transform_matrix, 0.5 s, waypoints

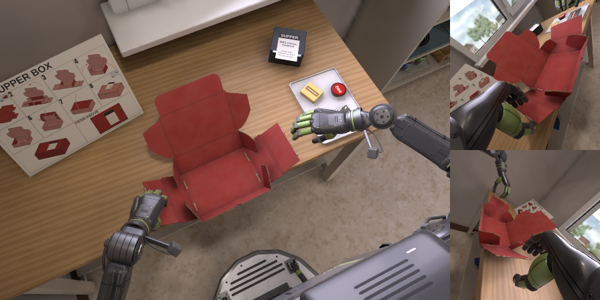R 438 -244 921, 20 34 -92, 44 81 39, 55, tips 15 12 124, 21 82 125, 4 82 125, -12 82 122, -28 84 109. L 410 233 915, 6 -4 -100, -81 59 -7, 44, tips 15 -17 125, 21 -76 126, 4 -77 126, -12 -77 122, -28 -77 109. Base. Camera 148 166 1885, 34 -17 -92, -42 -91 1
right matrix: -0.875 0.441 0.200 0.438 0.485 0.807 0.336 -0.244 -0.013 0.391 -0.920 0.921; gripper: 0.055; thumb: 0.015 0.012 0.124; index: 0.021 0.082 0.125; middle: 0.004 0.082 0.125; ring: -0.012 0.082 0.122; little: -0.028 0.084 0.109
left matrix: -0.589 -0.805 0.063 0.410 -0.808 0.588 -0.036 0.233 -0.008 -0.072 -0.997 0.915; gripper: 0.044; thumb: 0.015 -0.017 0.125; index: 0.021 -0.076 0.126; middle: 0.004 -0.077 0.126; ring: -0.012 -0.077 0.122; little: -0.028 -0.077 0.109
base: 0.000 0.000 0.000

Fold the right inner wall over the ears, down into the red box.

right matrix: -0.857 0.447 0.256 0.441 0.515 0.745 0.424 -0.263 -0.001 0.496 -0.868 0.919; thumb: 0.015 0.012 0.125; index: 0.021 0.081 0.125; ring: -0.012 0.083 0.122
left matrix: -0.274 -0.957 0.100 0.391 -0.962 0.274 -0.015 0.115 -0.013 -0.100 -0.995 0.898; gripper: 0.033; thumb: 0.015 -0.023 0.124; index: 0.021 -0.072 0.125; middle: 0.004 -0.074 0.125; ring: -0.012 -0.075 0.122
base: 0.000 0.000 -0.001
